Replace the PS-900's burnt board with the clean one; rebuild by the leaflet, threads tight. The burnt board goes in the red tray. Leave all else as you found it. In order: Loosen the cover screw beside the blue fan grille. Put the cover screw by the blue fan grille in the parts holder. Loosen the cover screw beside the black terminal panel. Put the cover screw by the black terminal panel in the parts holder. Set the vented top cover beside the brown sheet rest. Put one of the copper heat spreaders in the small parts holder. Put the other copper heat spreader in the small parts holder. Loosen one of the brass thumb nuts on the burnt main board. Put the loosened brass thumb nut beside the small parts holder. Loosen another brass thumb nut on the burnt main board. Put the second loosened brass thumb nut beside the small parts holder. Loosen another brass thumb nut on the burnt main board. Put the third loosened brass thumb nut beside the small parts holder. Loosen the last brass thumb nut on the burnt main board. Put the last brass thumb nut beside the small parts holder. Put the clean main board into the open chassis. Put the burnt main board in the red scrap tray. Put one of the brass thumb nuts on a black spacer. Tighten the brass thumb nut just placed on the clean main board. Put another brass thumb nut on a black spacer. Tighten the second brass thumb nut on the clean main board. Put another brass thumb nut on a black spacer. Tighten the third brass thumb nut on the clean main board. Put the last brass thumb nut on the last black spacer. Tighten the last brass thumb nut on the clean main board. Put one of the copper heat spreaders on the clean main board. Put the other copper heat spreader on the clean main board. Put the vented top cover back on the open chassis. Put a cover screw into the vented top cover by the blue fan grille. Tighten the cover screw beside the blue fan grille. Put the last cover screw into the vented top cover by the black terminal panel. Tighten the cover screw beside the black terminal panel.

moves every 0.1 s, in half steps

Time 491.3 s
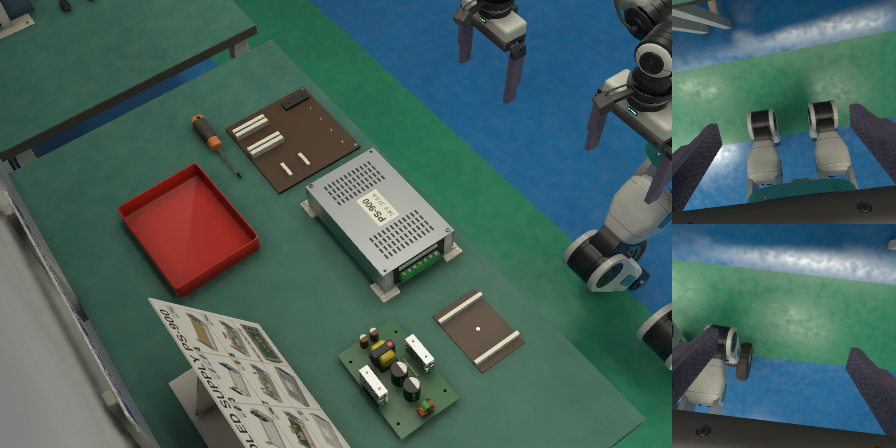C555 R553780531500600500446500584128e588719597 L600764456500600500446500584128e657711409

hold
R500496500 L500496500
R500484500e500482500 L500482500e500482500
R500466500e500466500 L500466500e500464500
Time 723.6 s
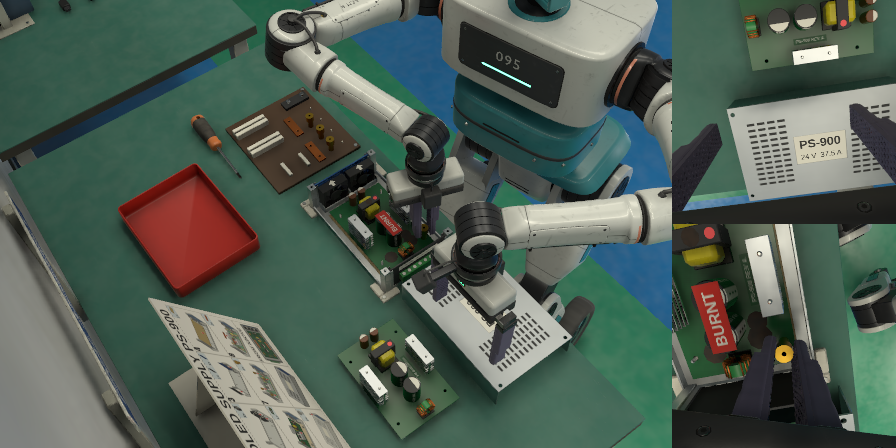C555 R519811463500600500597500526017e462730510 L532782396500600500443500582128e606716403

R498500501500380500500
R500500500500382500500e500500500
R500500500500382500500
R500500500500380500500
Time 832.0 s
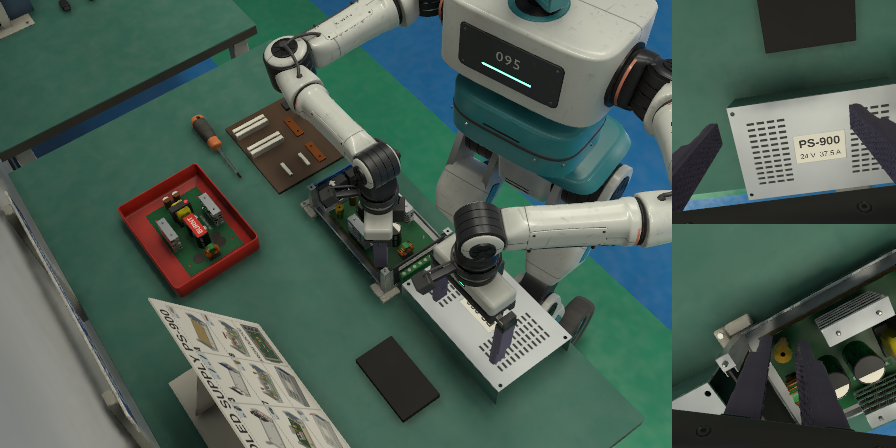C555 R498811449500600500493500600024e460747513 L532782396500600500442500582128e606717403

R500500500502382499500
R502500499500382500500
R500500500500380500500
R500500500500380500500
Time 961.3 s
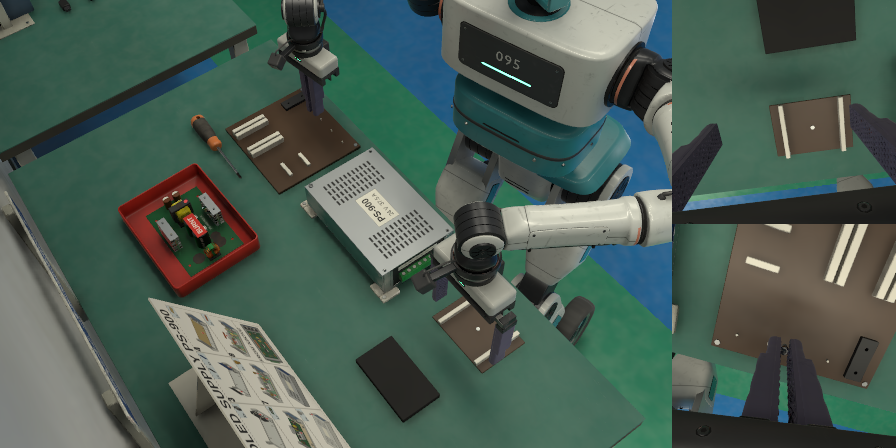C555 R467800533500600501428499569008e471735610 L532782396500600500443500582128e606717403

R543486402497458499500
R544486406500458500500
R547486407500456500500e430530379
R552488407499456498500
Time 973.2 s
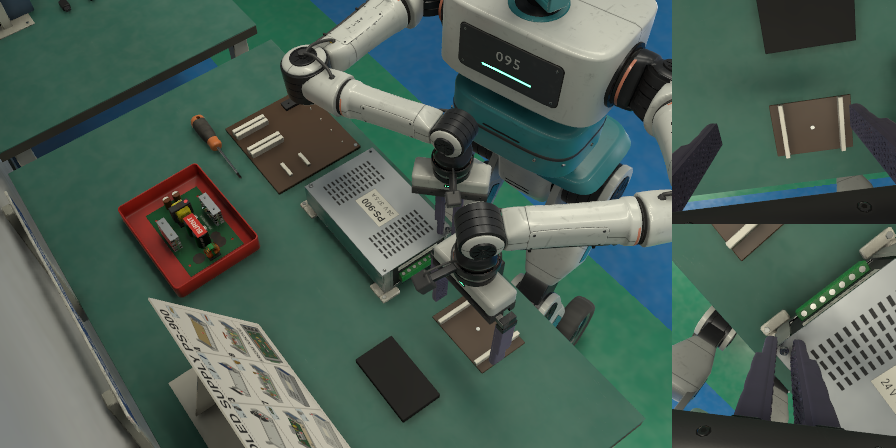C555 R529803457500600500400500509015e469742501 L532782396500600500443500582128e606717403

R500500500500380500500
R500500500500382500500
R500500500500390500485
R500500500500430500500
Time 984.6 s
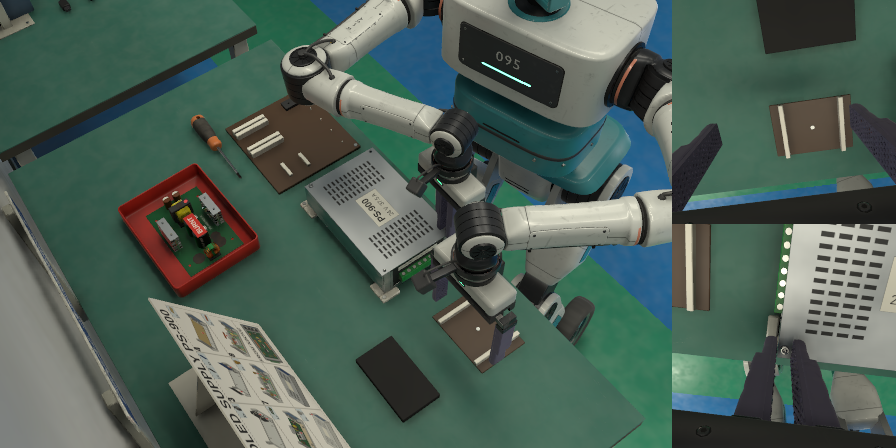C555 R529803457500600500445500583015e469742501 L532782396500600500443500582128e606717403

R500500500500380500500
R500500500500380500500
R500500500500382500500
R500500500500382500500
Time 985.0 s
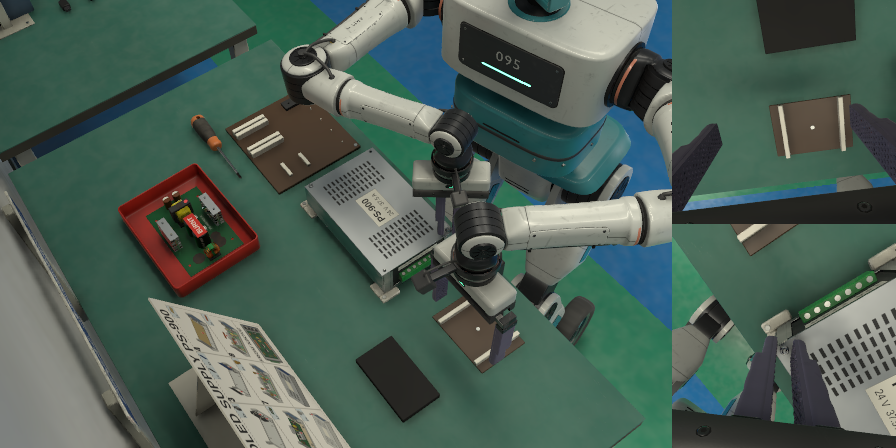C555 R529803457501600500400501498015e469742501 L532782396500600500443500582128e606717403

R500500500500380500500
R500500500498388501485
R500500500498430501500
hold
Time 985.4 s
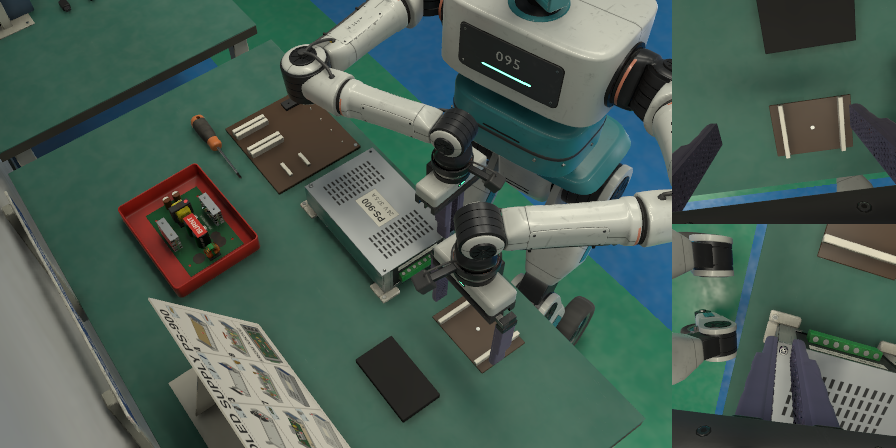C555 R529803457500600500428500430008e469742501 L532782396500600500443500582128e606717403

R498500501501496502500
hold
hold
hold
hold
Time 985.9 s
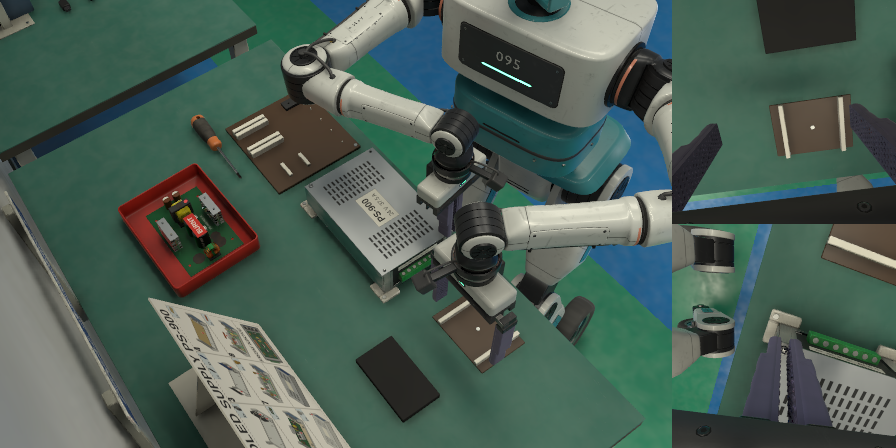C555 R529803457500600500430500429007e469742501 L532782396500600500443500582128e606717403

R498500501500550500500
R498500501500600500500
R498500501500618500500
R500500500500620500500
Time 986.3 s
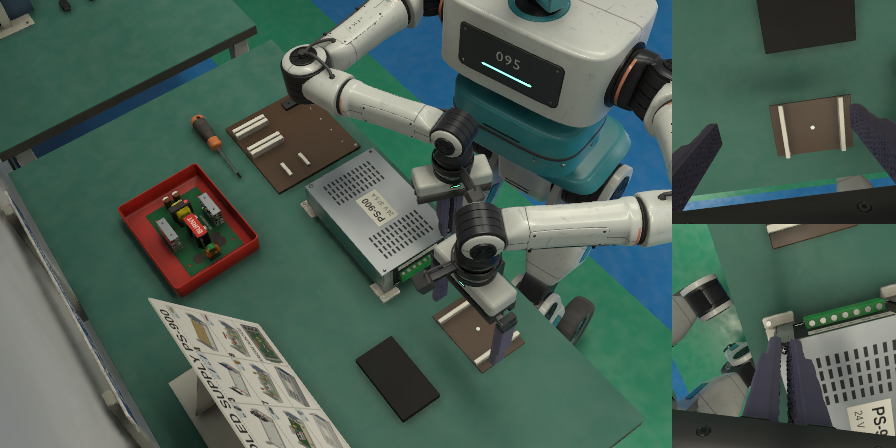C555 R529803457500600500400500491007e469742501 L532782396500600500443500582128e606717403

R500500500500620500500
R500500500500620500500
R500500500500620500500
R500500500500620500500
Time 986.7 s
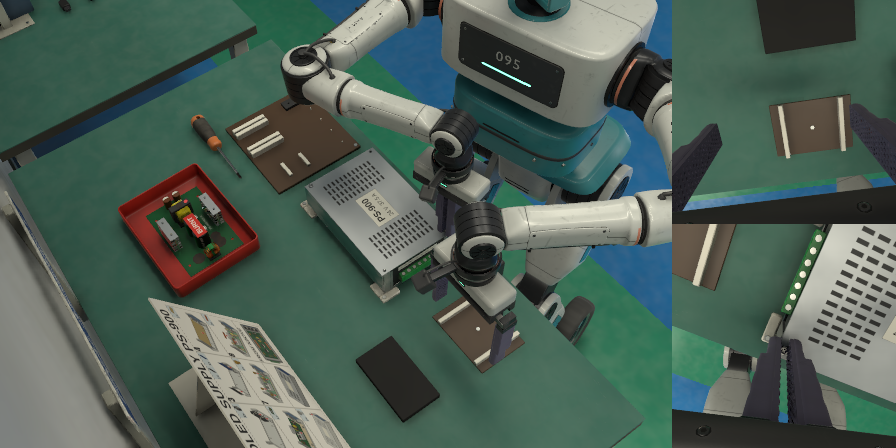C555 R529803457500600500432500573007e469742501 L532782396500600500443500582128e606717403

R502500499499618498500
R502500499499618498500
R502500499500620500500
R502500499500620500500
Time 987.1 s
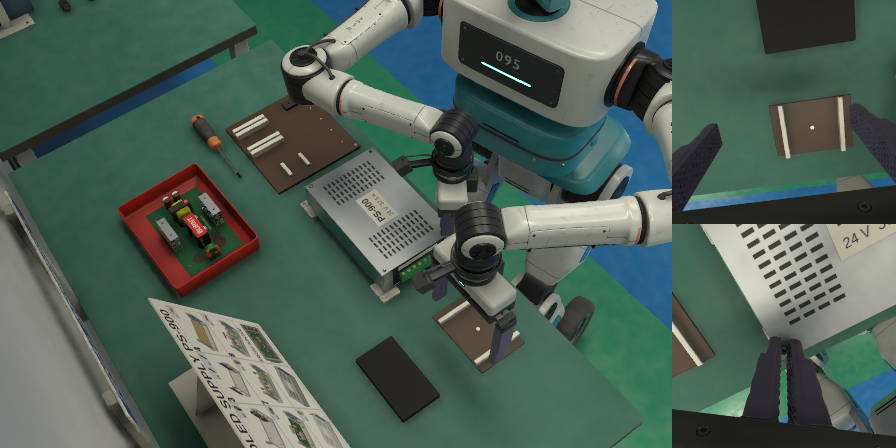C555 R529803457500600500503500600007e469742501 L532782396500600500443500582128e606717403

R502500499499618498500
R502500499497618499500
R503500496498620501500
R503500496500620500500
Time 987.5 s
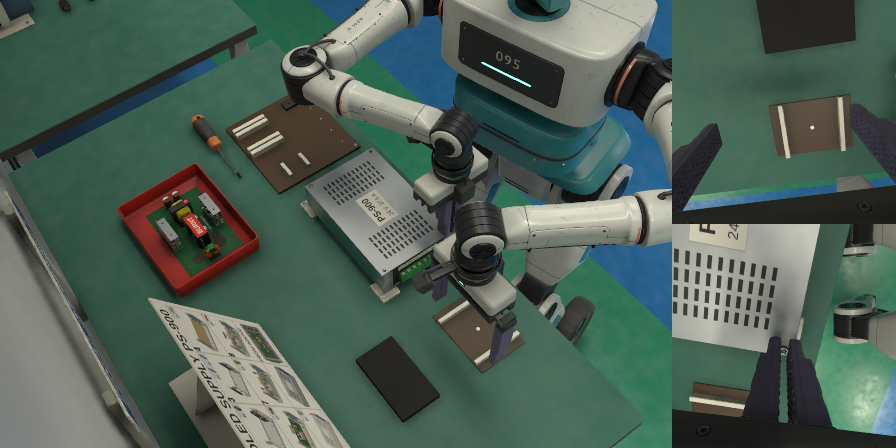C555 R529803457500600501586500550007e469742501 L532782396500600500443500582128e606717403

R501500497497620499500
R501500497497620499500
R500500496500618500500
R500500496500618500500
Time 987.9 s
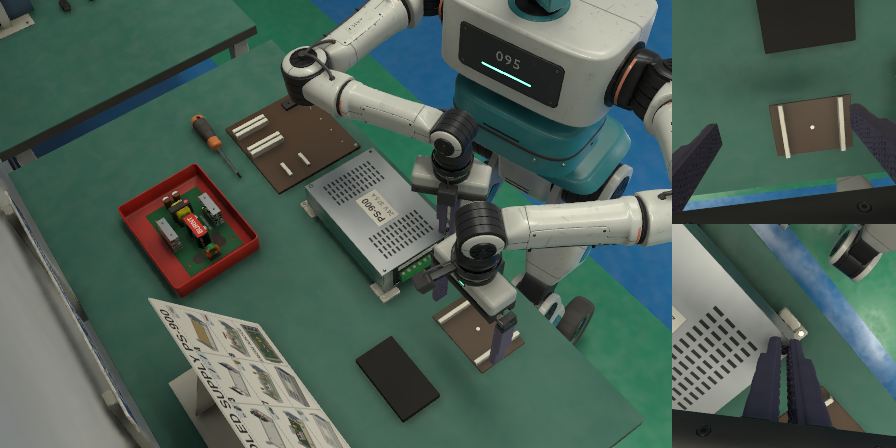C555 R529803457500600501597500475007e469743501 L532782396500600500443500582128e606717403

R500500496498620501500
R498500496498620501500
R498500496498620501500
R498500496498620501500
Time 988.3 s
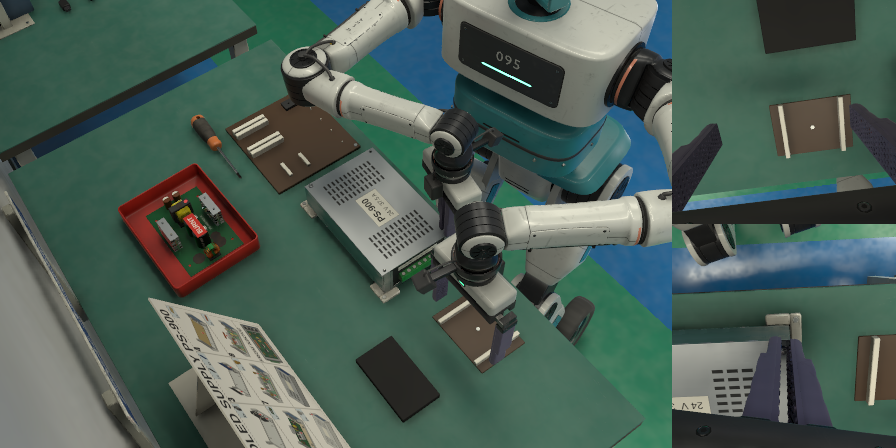C555 R529803457500600500530500404007e469743501 L532782396500600500443500582128e606717403

R498500496500620500500
R499500498500602500510
R497500499500520500508
R497500499501430502500
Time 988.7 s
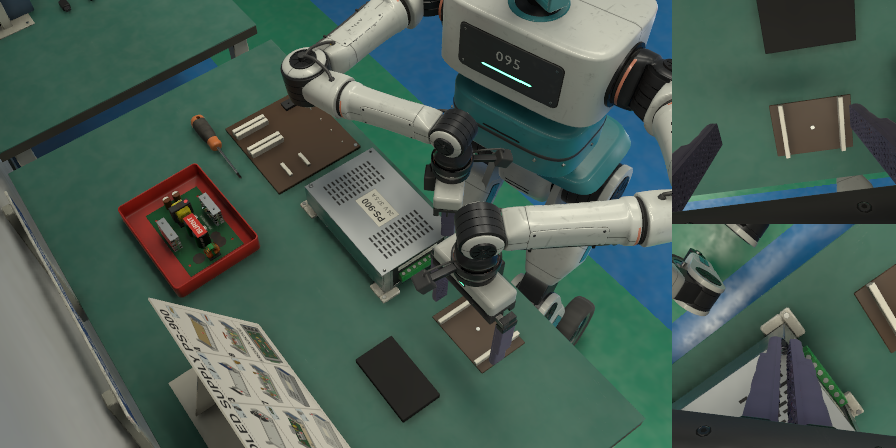C555 R530803457501600500491500400007e469744501 L532782396500600500443500582128e606717403

R497500499499388503500
R497500499498380501500
R500500500500380500500
R500500500500380500500
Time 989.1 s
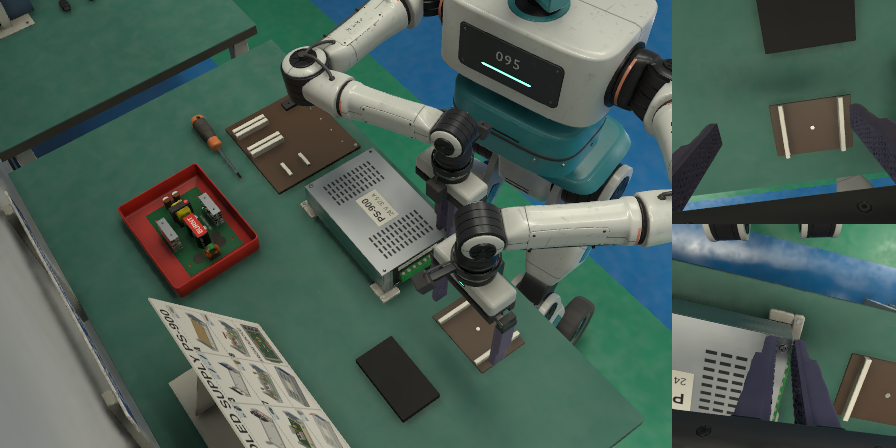C555 R529803457500600500572500431015e469743501 L532782396500600500443500582128e606717403

R500500500500380500500
R500500500500382500500
R500500500500382500500
R500500500500380500500
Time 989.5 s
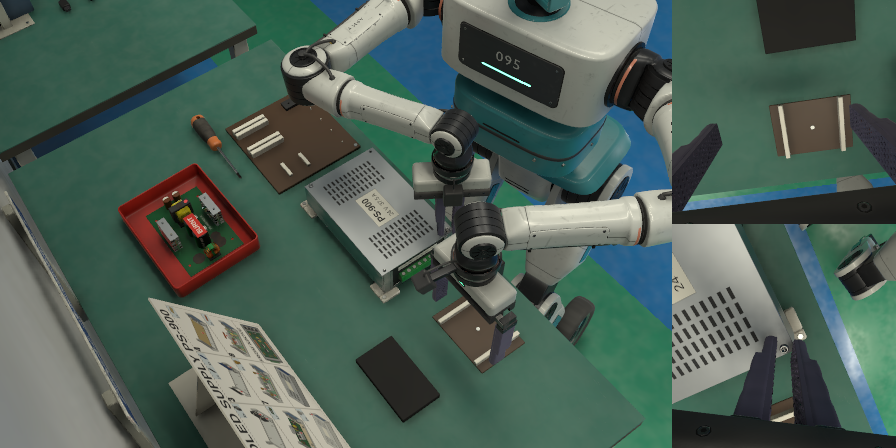C555 R529803457500600500599500513015e469742501 L532782396500600500443500582128e606717403

R500500500500380500500
R500500500500382500500
R500500500500382500500
R500500500500380500500
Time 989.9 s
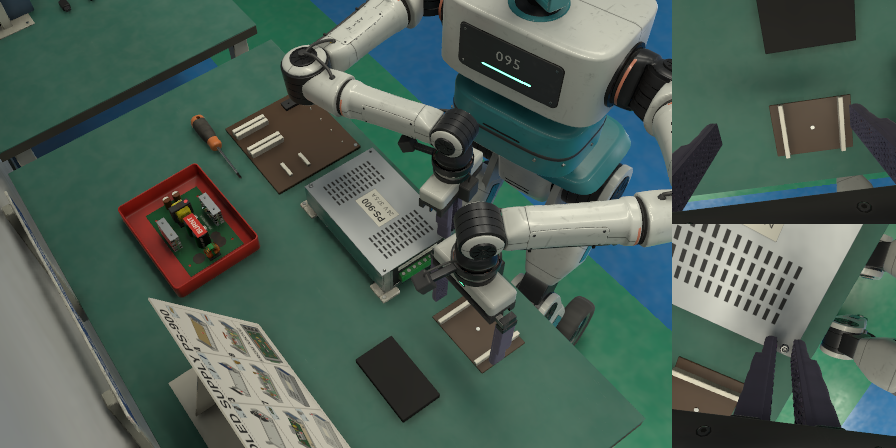C555 R529803457500600500552500586015e469742501 L532782396500600500443500582128e606717403

R500500500500380500500
R500500500500382500500
R500500500500382500500
R500500500500380500500
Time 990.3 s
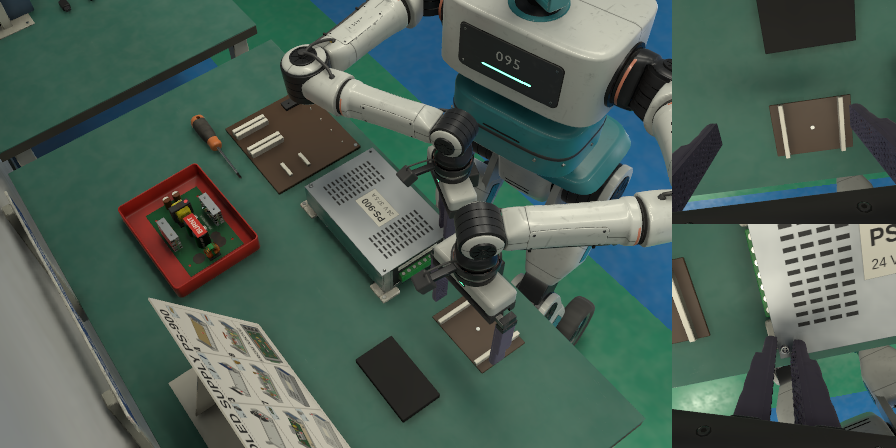C555 R529803457500600500465500594015e469742501 L532782396500600500443500582128e606717403

R500500500500380500500
R500500500500382500500
R500500500501382502500
R500500500501380502500
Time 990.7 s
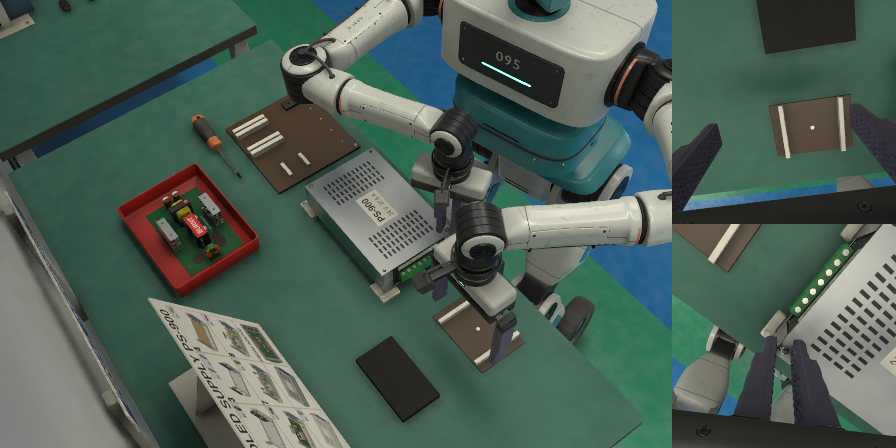C555 R529803457500600500405500531015e469742501 L532782396500600500443500582128e606717403

R500500500500380500500
R500500500500382500500
R500500500500382500500
R500500500500388500485
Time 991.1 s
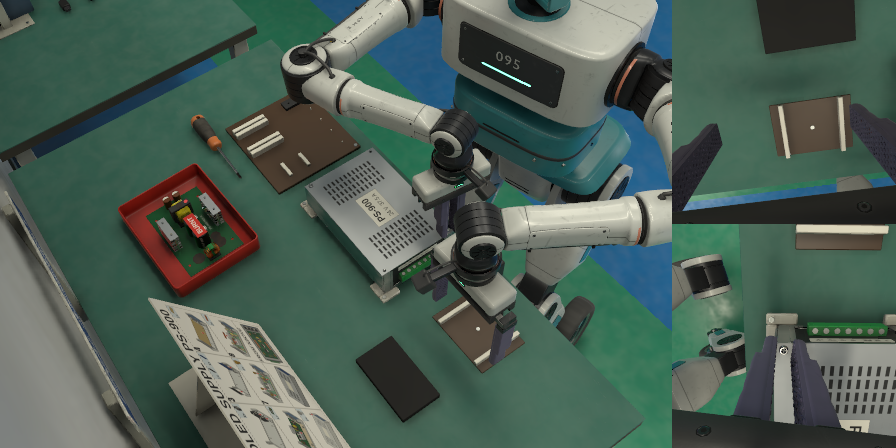C555 R529803457500600500416500445015e469741501 L532782396500600500443500582128e606717403

R500500500500430500500
R500500500500474500500
hold
hold
hold
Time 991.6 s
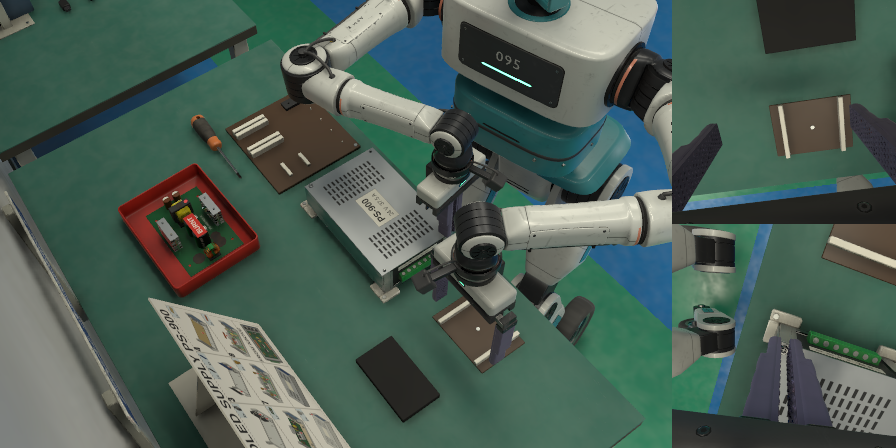C555 R529803457500600500430500429007e469741501 L532782396500600500443500582128e606717403

hold
hold
R500500500500546500500
R500500500500594500500
R500500500500610500500
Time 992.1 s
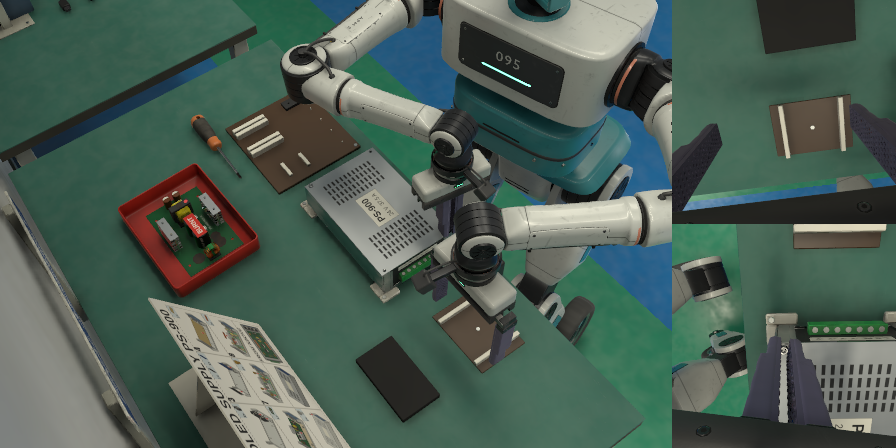C555 R529803457500600500406500467007e469741501 L532782396500600500443500582128e606717403

R500500500500610500500
R500500500500610500500
R500500500500610500500
R500500500500610500500
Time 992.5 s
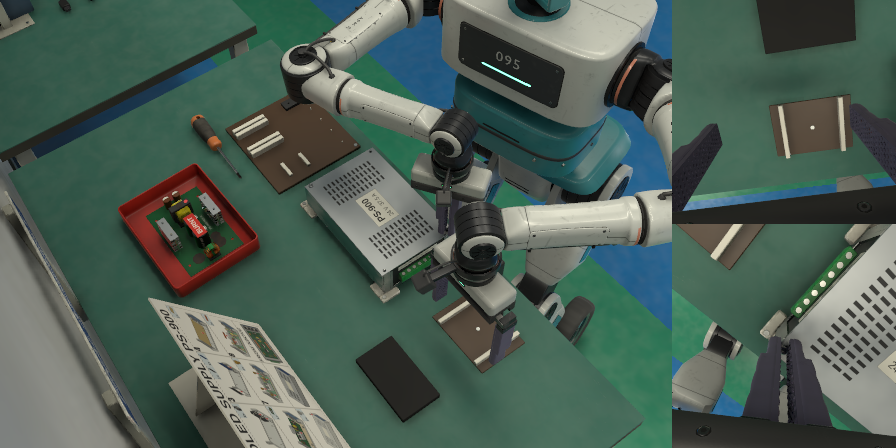C555 R529803457500600500407500538007e469741501 L532782396500600500443500582128e606717403

R500500500500612500500
R502500499500612500500
R502500499500610500500
R502500499500610500500
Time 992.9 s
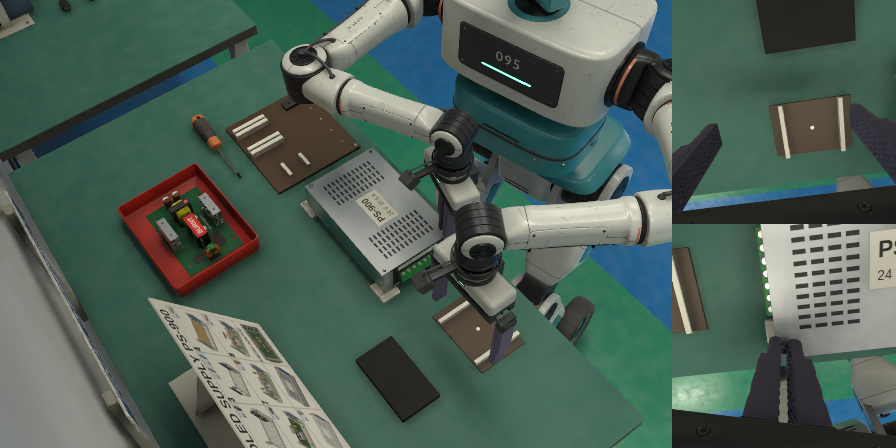C555 R529803457500600500476500597007e469742501 L532782396500600500443500582128e606717403

R502500499499610498500
R502500499499610498500
R502500499500610500500
R501500497500612500500
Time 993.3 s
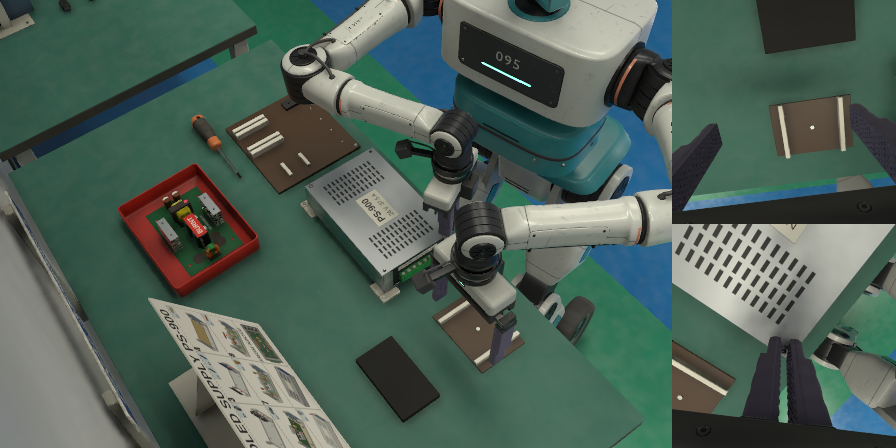C555 R529803457500600501556500583007e469742501 L532782396500600500443500582128e606717403

R501498497498612501500
R501498497497610499500e502506499
R501498497497610499500
R501498497498612501500
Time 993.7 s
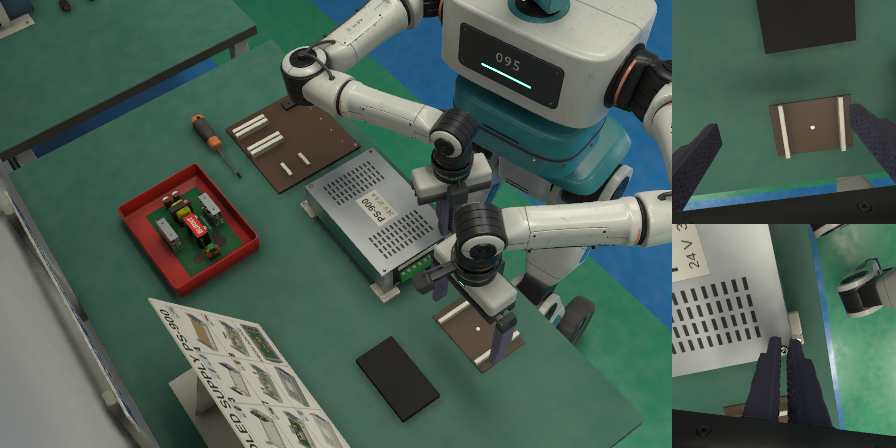C555 R529803457500600500599500515007e469743501 L532782396500600500443500582128e606717403

R501498497500612500500
R501498497500612500500
R500498500500612500500
R500498500500612500500
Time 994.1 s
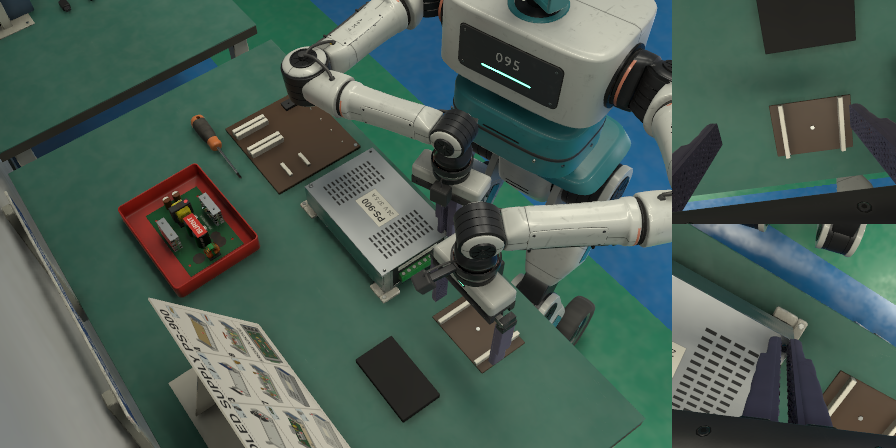C555 R529803457500600500577500436007e469743501 L532782396500600500443500582128e606717403

R502500499500612500500
R502500499500612500500
R502500499500612500500
R502500499500612500500e502508499
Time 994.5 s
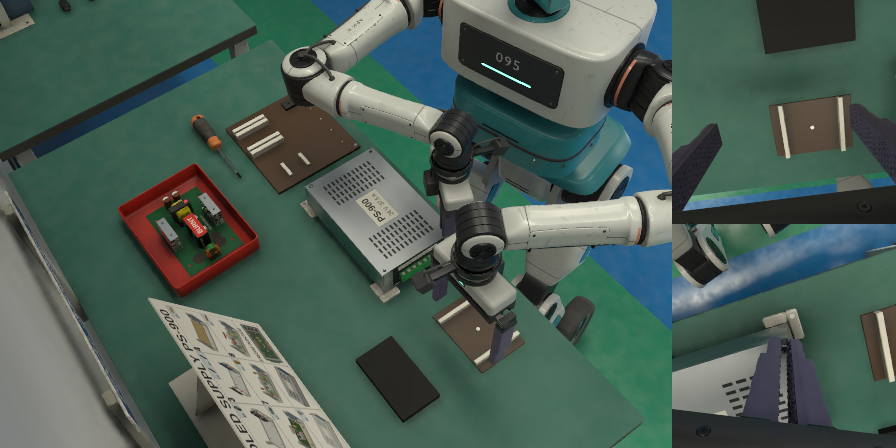C555 R529803457500600500504500400007e469743501 L532782396500600500443500582128e606717403

R501498497500604500500
R499496498500564500500
R499494498498524501500
hold
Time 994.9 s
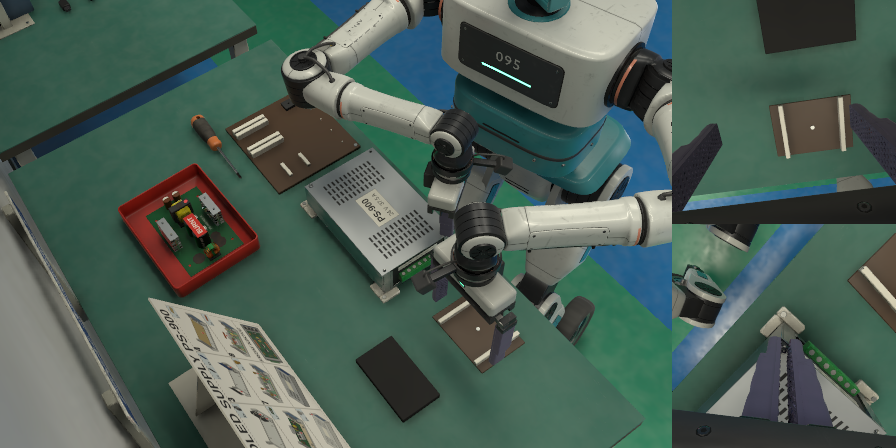C555 R529803457500600500466500406008e469744501 L532782396500600500443500582128e606717403

hold
R499494498500500500511
hold
hold
hold
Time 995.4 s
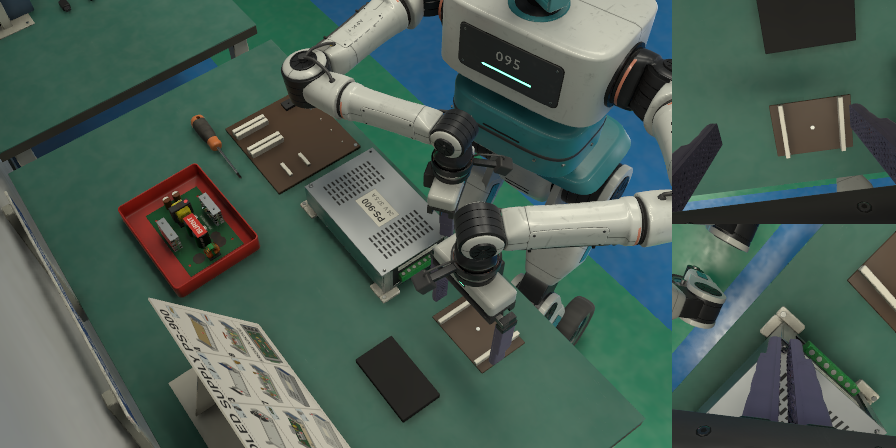C555 R529803457500600500465500406011e469744501 L532782396500600500443500582128e606717403

hold
hold
R501500502
R501490502
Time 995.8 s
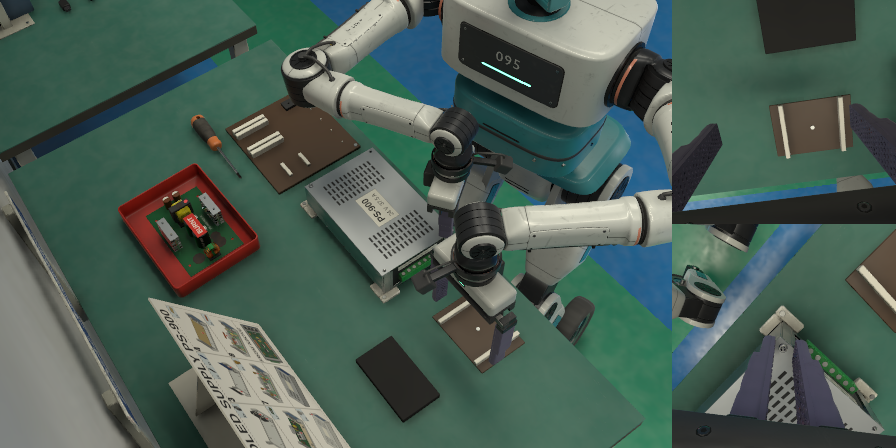C555 R529801457500600500465500406018e469744501 L532782396500600500443500582128e606717403

R501476502500500500540
R499460503500500500540
R498446505500500500540e499442503
R495434516500500500540e492414515
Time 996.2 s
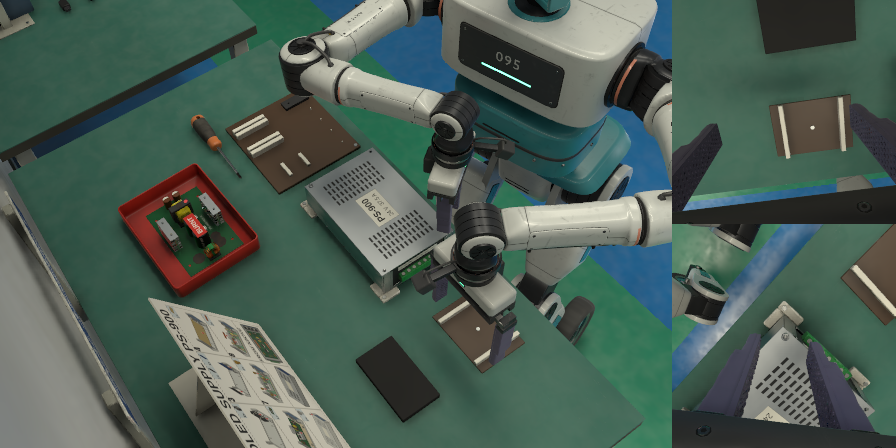C555 R529792458500600500465500406057e469737501 L532782396500600500443500582128e606717403

R494428528500500500540e489406528
R493434535500500500532e489422532
R492444533e492436533
R492454529e496444531
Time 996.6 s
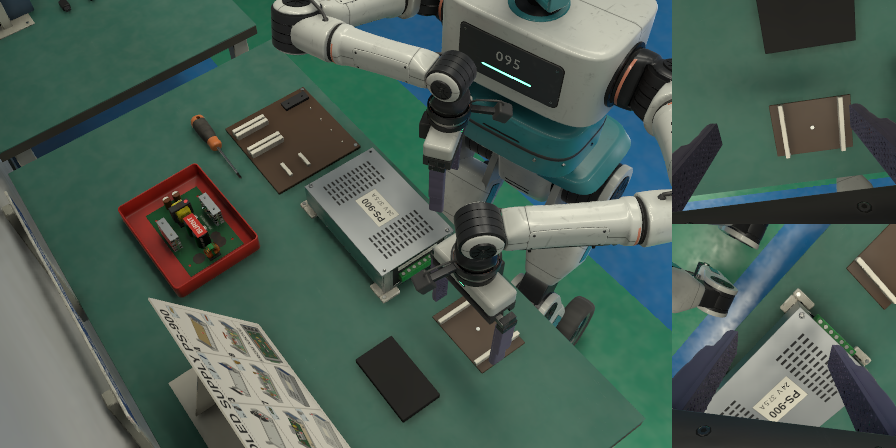C555 R527778465500600499465499406090e466719508 L532782396500600500443500582128e606717403

R494464523502500499500e496462524
R498482514
R500494504
R500500500
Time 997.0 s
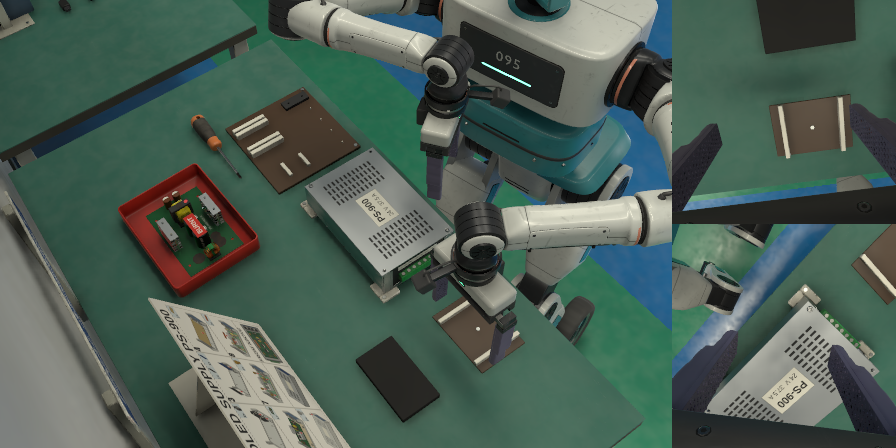C555 R527774467500600500465500406090e466714511 L532782396500600500443500582128e606717403

hold
hold
hold
hold
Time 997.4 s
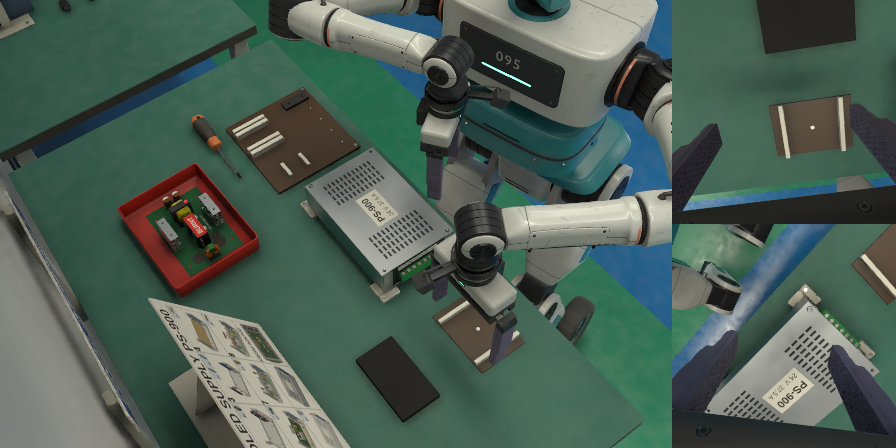C555 R527774467500600500465500406090e466714511 L532782396500600500443500582128e606717403

hold
hold
hold
hold
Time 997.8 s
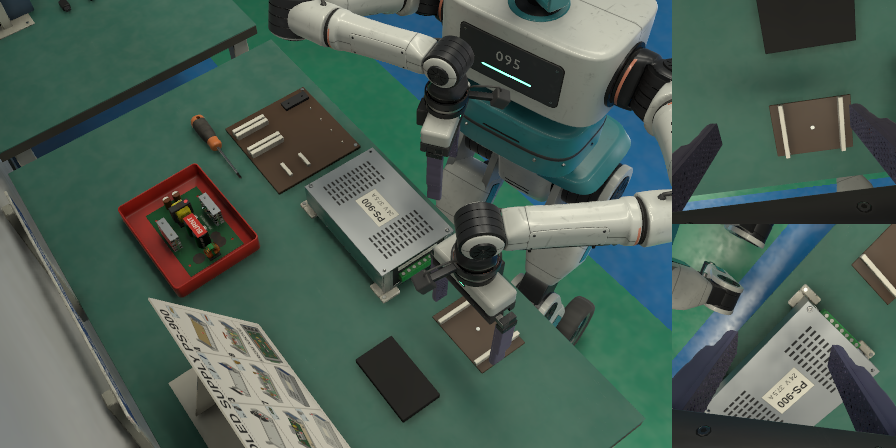C555 R527774467500600500465500406090e466714511 L532782396500600500443500582128e606717403

done
